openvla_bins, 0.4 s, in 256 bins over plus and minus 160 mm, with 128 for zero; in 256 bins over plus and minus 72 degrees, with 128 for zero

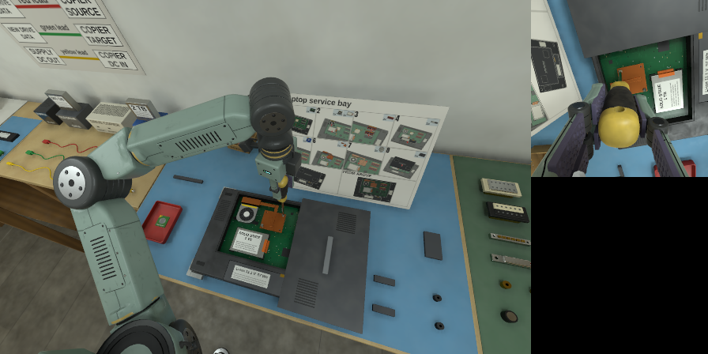R 38 24 581, 12 54 83, -48 77 -43, 31. Base. Camera 1562, -12 -54 -83

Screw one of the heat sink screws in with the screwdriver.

129 130 133 125 115 108 1 128 128 128
